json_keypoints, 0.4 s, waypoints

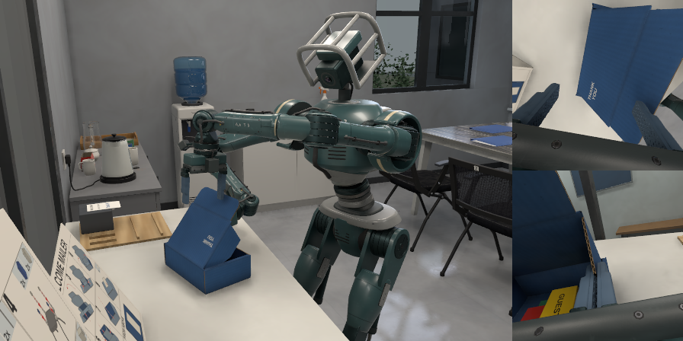R 498 -177 107, 100 -1 -8, -1 -100 1, 2. L 544 -51 238, 11 0 -99, -99 2 -11, 100. Base. Camera 1189 972 635, -61 -75 -26, -77 63 -2
{"right": {"points": [378.3, -175.8, 115.9, 498.1, -166.2, 106.6, 497.8, -188.5, 106.7]}, "left": {"points": [531.4, -51.3, 357.0, 484.4, -50.1, 231.2, 604.1, -52.8, 244.2]}, "base": [0.0, 0.0, 0.000]}

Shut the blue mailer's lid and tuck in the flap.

{"right": {"points": [378.3, -175.8, 115.4, 498.1, -167.3, 106.7, 497.8, -187.3, 106.7]}, "left": {"points": [524.2, -51.4, 320.9, 461.4, -50.6, 202.2, 581.8, -53.1, 199.7]}, "base": [0.0, 0.2, 0.000]}
